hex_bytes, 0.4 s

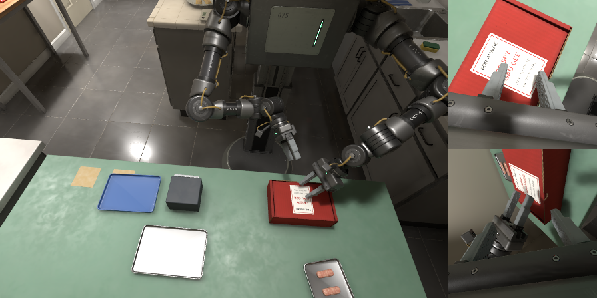R 271 707 473, 38 45 -81, 3 87 50, 86. L 316 765 369, -56 81 -17, -18 8 98, 46. Base. Camera 866, 1 81 58, 100 -2 0

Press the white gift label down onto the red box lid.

83C6ED6D68008008000098897E642C80080080006B800800800
